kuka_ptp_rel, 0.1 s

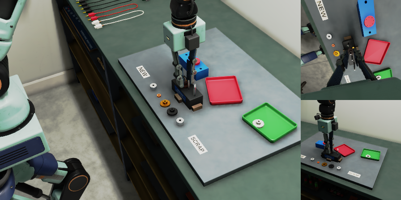R joints 10 29 -1 101 0 50 81, 518 -90 80, 1 0 -100, 100 -4 1, 21. Torso joints 282. Base. Camera 78 -808 761, 31 68 -67, 88 -47 -7

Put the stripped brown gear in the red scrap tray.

GRIP(8.7)
